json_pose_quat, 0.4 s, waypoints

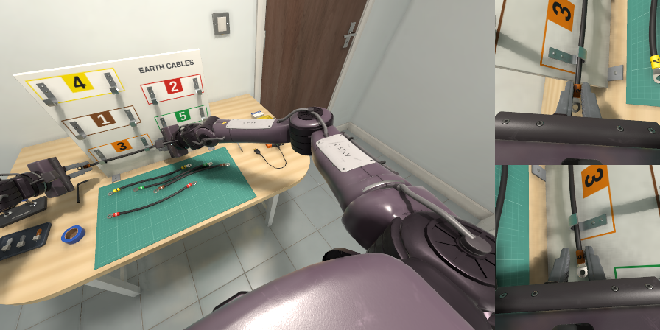R 753 20 98, 68 56 -48, 58 0 82, 23. L 754 274 98, 68 -56 -47, -57 0 -82, 12. Base. Camera 127 -35 565, 59 -31 -74, -46 -89 0
{"right": {"position": [0.753, 0.020, 0.098], "rotation": [0.128, 0.506, 0.694, 0.496], "gripper": 0.023}, "left": {"position": [0.754, 0.274, 0.098], "rotation": [0.128, -0.502, 0.694, -0.499], "gripper": 0.012}, "base": [0.000, 0.000, 0.000]}

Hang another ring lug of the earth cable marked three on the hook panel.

{"right": {"position": [0.750, 0.019, 0.099], "rotation": [0.127, 0.507, 0.697, 0.490]}, "left": {"position": [0.751, 0.274, 0.098], "rotation": [0.128, -0.503, 0.695, -0.498], "gripper": 0.023}}
